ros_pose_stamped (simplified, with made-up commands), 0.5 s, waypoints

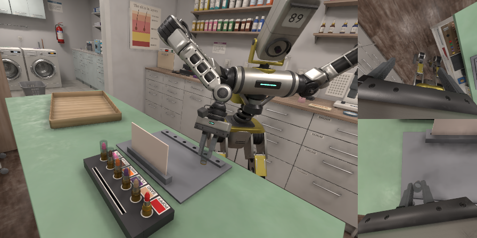R 362 -304 70, 28 -20 -94, -57 -82 0, 21. L 337 222 305, 0 0 -100, 0 -100 0, 110. Base. Camera 884 -457 398, -92 9 -37, 6 99 9
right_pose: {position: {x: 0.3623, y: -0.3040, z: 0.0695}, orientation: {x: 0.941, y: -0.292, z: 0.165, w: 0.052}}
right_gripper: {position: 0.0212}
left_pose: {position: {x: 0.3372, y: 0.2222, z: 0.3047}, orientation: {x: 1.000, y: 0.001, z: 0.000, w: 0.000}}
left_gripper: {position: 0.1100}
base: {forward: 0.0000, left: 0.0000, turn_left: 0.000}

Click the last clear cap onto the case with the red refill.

right_pose: {position: {x: 0.4333, y: -0.3646, z: 0.1302}, orientation: {x: 0.944, y: -0.293, z: 0.143, w: 0.044}}
right_gripper: {position: 0.0001}
base: {forward: 0.0000, left: 0.0001, turn_left: 0.000}
